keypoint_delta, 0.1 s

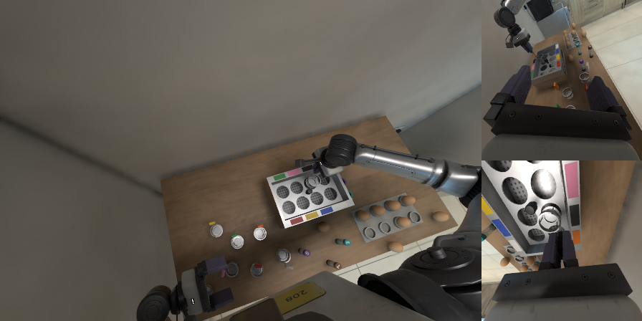R 294 691 221, 0 100 0, -30 0 95, 8. L -43 591 -123, 94 18 28, 15 54 -83, 94. Base. Camera 902, 0 94 34, 100 0 0

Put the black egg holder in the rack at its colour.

R500517498498500509502500494 L500500500
